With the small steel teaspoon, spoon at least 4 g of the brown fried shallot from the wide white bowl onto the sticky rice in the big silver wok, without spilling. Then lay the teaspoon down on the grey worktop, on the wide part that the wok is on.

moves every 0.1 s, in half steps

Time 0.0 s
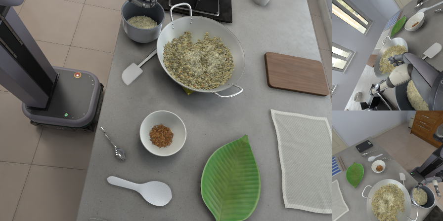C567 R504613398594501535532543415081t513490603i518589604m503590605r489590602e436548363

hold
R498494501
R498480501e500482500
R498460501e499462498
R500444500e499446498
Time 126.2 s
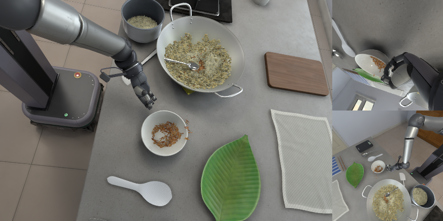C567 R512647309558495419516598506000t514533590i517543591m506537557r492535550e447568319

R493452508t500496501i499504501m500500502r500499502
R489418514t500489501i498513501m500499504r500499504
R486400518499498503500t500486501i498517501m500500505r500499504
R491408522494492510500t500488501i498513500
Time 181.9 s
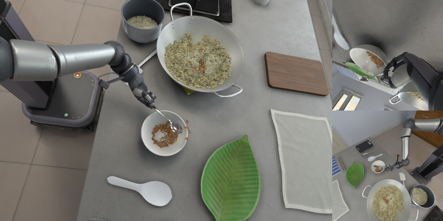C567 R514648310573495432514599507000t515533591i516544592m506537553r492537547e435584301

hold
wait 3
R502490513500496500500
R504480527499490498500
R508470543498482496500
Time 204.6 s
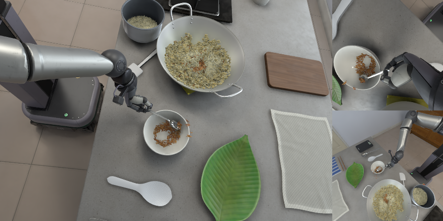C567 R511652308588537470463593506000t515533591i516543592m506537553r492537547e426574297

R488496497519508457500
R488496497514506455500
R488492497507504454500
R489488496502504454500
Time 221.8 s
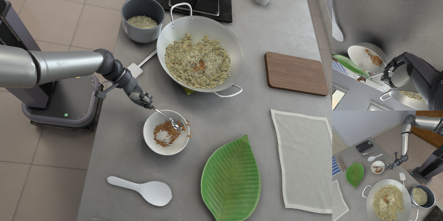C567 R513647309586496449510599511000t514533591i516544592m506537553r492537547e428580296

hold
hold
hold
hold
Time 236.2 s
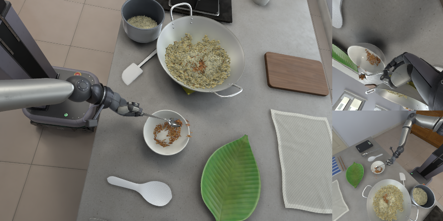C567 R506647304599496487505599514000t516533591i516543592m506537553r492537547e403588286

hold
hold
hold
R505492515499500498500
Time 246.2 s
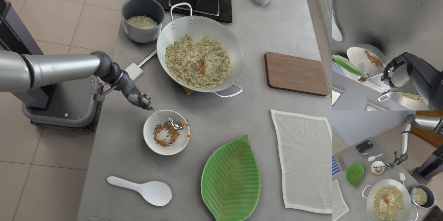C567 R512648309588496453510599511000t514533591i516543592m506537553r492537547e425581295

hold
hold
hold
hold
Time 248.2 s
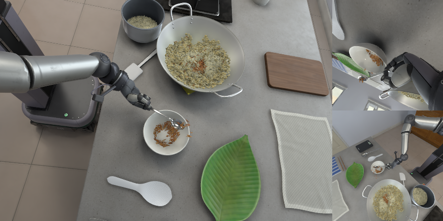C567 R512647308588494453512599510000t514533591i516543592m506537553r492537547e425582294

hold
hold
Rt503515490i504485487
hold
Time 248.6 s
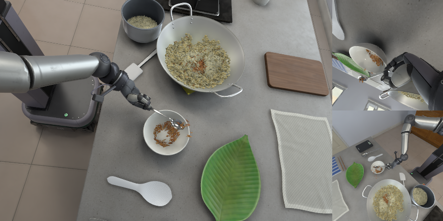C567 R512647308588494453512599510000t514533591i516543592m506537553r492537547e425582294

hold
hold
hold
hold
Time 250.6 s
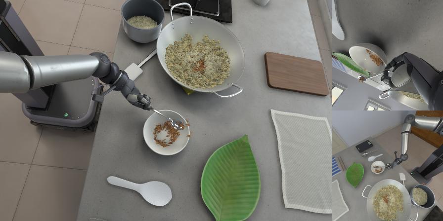C567 R512647308588494453512599510000t514533591i516543592m506537553r492537547e425582294

hold
hold
hold
hold
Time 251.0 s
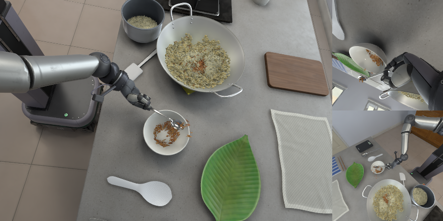C567 R512647308588494453512599510000t514533591i516543592m506537553r492537547e425582294

hold
hold
R501490515499496498500
R505482529501492497500
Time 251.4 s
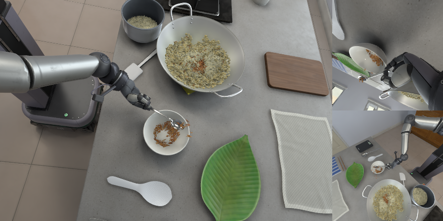C567 R512647309588494453512599510000t514533591i516543592m506537553r492537547e425582294

R509470547501488497500
R513462558501484497500
R515458566499482498500
R515458571500480500500
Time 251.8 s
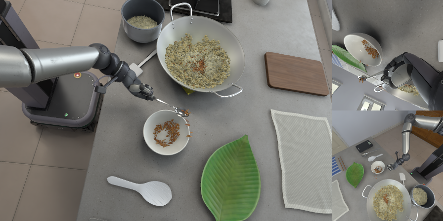C567 R513643316591493459512599511000t514533591i516543592m506537553r492537547e426580295

R516462579499478503500
R519464584496478506500
R522468590495476509500
R523468593495474512500
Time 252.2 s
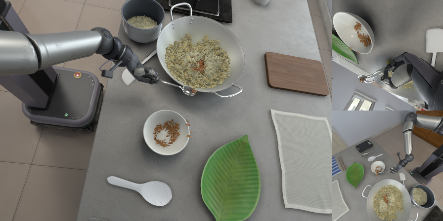C567 R516637328595495470509599511000t514533591i516543592m506537553r492537547e430575299

R522470591493474517500
R523472587489476523500
R520480577482478536500
R520484568475480548500
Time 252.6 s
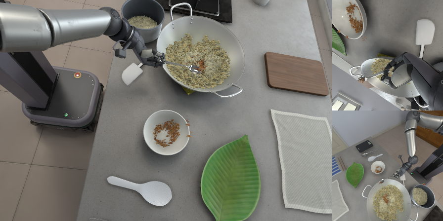C567 R521633344599506485495600506000t514533591i516543592m506537553r492537547e437568307

R522486563467480556500
R523486560465480560500e550450598
R521490552460478560500
R519492540456474555500
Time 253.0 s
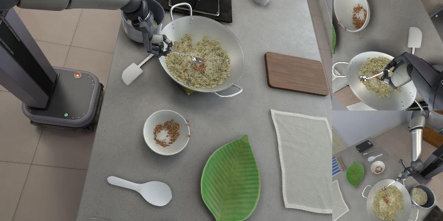C567 R525632354594534492465592484000t514533591i516543592m506537553r492537547e445559322

R515494522451470546500
R511492508446466540500
R508492498444462536500
R509492496442460535500
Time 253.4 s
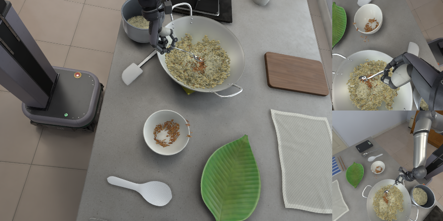C567 R527632356584554495451573453000t514533591i516543592m506537553r492537547e450558332

R512494497442460533500
R513494500442460533500
R514494502442462531500
R516494506440462532500
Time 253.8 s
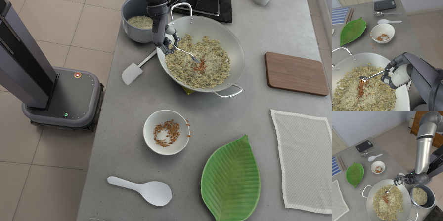C567 R529631355574567493454543423000t514533591i516543592m506537553r492537547e453560341

R515494508442462531500
R516494510446464531500
R513490509458470527500
R511486504470478521500
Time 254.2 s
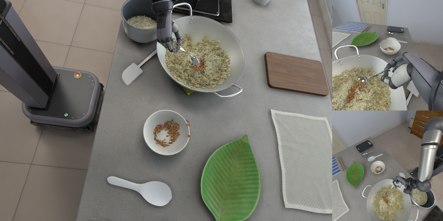C567 R531631356565574486465513407000t514533591i516543592m506537553r492537547e455562351

R503476492482490513500
R493464477490502507500
R476446451496518500500
R461434425500532496500
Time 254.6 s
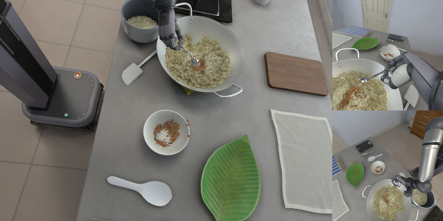C567 R531626353560578480468500405000t514533591i516543592m506537553r492537547e454561351

R452440401506546490500
R446458389512556488500
R445480378517564485500
R447496373521568483500
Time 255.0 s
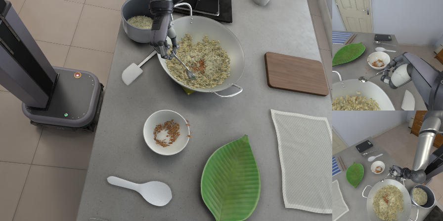C567 R523619335557576468443508418000t514533591i516543592m506537553r492537547e450555341

R449516373519566484500
R453536376516562488500
R455564386509554491500
R461582397501546493500
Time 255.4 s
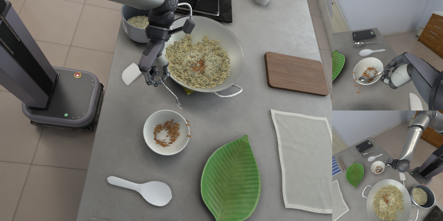C567 R515623315549575456420520444000t514533591i516543592m506537553r492537547e448558329

R468586411497536495500
R475576430496528495500i503485488
R482550455
hold
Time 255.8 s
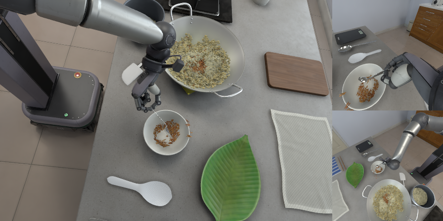C567 R511636301543574447412522459000t514533591i516543592m506537553r492537547e449566325

hold
hold
hold
hold
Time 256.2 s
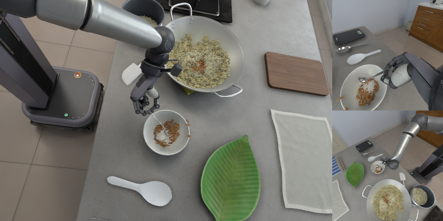C567 R510637300542573447411522459000t515533591i516543592m506537553r492537547e449566325

R498498501500498500500
R492504497497488499500
R487512491492476497500
R481518485487464495500
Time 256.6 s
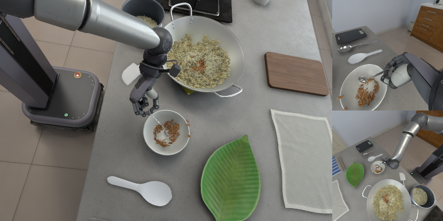C567 R510638300544573448413522456000t515533591i516543592m506537553r492537547e448565323

R479522479484458494500
R478524477484454494500
R479524475485452496500
R482524473485452496500
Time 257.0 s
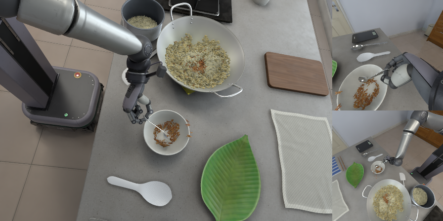C567 R507642296559566455428519433000t515533591i516543592m506537553r492537547e445562319

R484524472484452494500
R487524469484452494500
R488526470484454494500
R489528474488462497500
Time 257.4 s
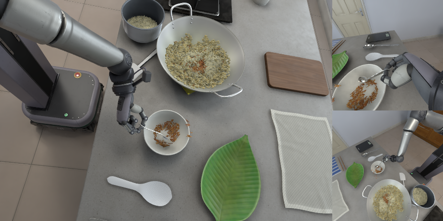C567 R506646291570562465446514417000t515533591i516543592m506537553r492537547e441561315

R492530484492474497500
R499530498501488497500
R507528514508498498500
R513518531514504497500
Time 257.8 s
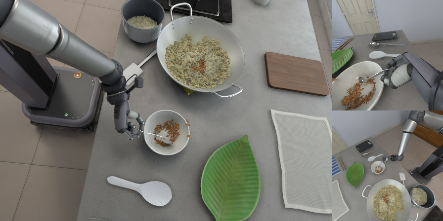C567 R505651290576560474458513410000t515533591i516543592m506537553r492537547e441563314

R517508543519506497500
R517500549524512495500
R515498548527520496500
R512496548528528493500
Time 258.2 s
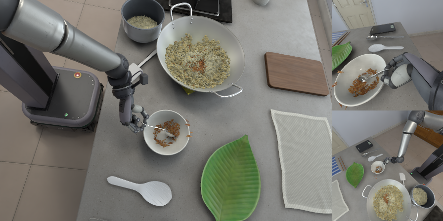C567 R508653295576561476455522414000t515533591i516543592m506537553r492537547e442564315

R511496546530534492500
R511496541529538490500t503516490
R511496537528540489500
R510498533525540488500
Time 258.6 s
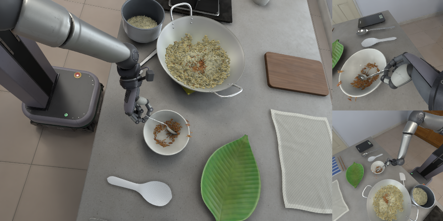C567 R510652303573562471439539431000t515533591i516543592m506537553r492537547e444565316

R511498532525540488500
R510496531527540487500
R511494528528536484500
R507496519530526479500
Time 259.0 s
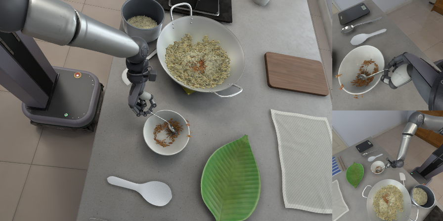C567 R512652307570561464430553452000t515533591i516543592m506537553r492537547e445567317

R500500509530516474500
R494502501532508469500
R493502499533504468500
R493502499535504467500
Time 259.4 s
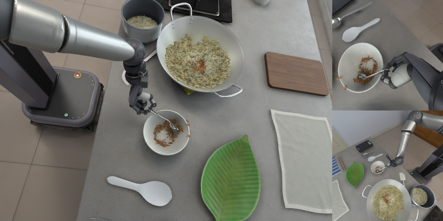C567 R512652308576557468435568467000t515533591i516543592m506537553r492537547e440567311

R494502501536506469500
R495502503539508470500
R495502503539508470500
R494500501538508468500
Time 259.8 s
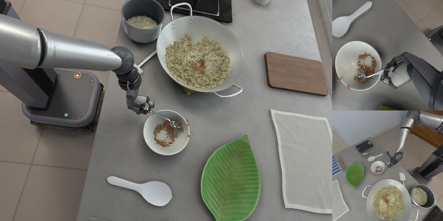C567 R512653308585548477449585487000t515533591i516543592m506537553r492537547e432568303

R493498499535508467500
R490496498532510464500
R488496497528510462500
R488496497525510459500
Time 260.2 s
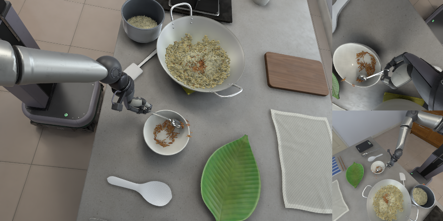C567 R511652308591537480463593504000t515533591i516543592m506537553r492537547e423573295

R488496497519508457500
R488492497511508454500
R490490498506508453500
R492482497499506456500
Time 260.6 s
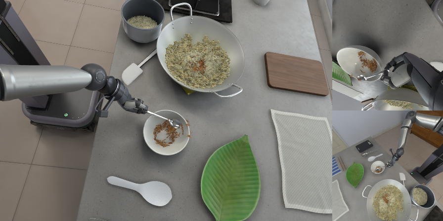C567 R509651307596514477489598516000t515533591i516543592m506537553r492537547e414581290

R496476497493506463500
R498478496492504475500
hold
hold
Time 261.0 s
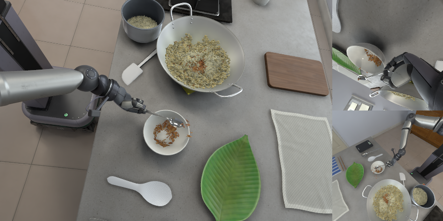C567 R508648306597498474506599513000t515533591i516543592m506537553r492537547e410585288

hold
R499498503
hold
hold
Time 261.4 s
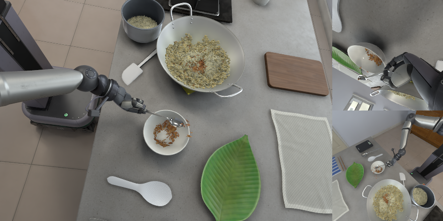C567 R508647306597497474507599513000t515533591i516543592m506537553r492537547e410586288

hold
R496494502496502506500
R495490498492504515500
R494484496486506527500
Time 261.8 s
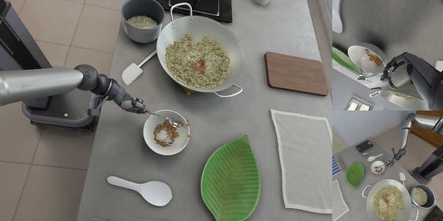C567 R508647306596499474504599511000t515533591i516543592m506537553r492537547e410585288

R492480497482508536500
R492478497480510541500
R492476497479510544500
R494478496479510544500
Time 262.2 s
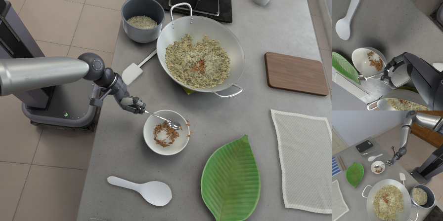C567 R507645305594516468484599501000t515533591i516543592m506537553r492537547e415579290

R496478497481510543500
R497478499481510543500t504516489i503486489
R499478498482512545500
R502480499480510545500
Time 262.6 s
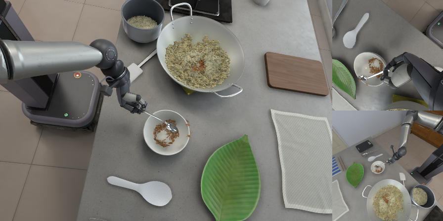C567 R506642304586533461461592492000t515533591i516543592m506537553r492537547e422572295

R503480501479508544500
R504482500481502543500
R504484498481498543500
R505486496484494544500
